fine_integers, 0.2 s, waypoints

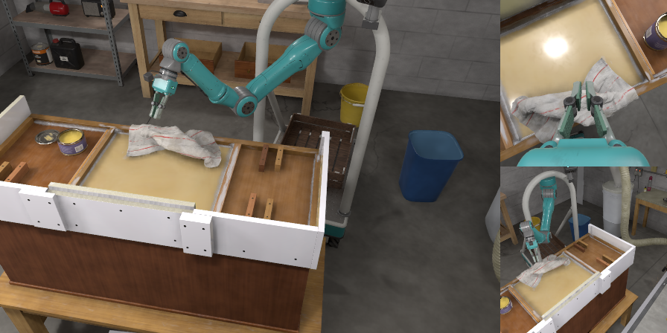R 923 -472 1138, 56 -15 -81, -26 -97 0, 7. Camera 2028 219 2016, -72 -22 -66, -31 95 2
92269,-47171,113828,28891,-3832,9286,734

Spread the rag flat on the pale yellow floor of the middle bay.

92261,-47190,113822,28881,-3793,9299,867
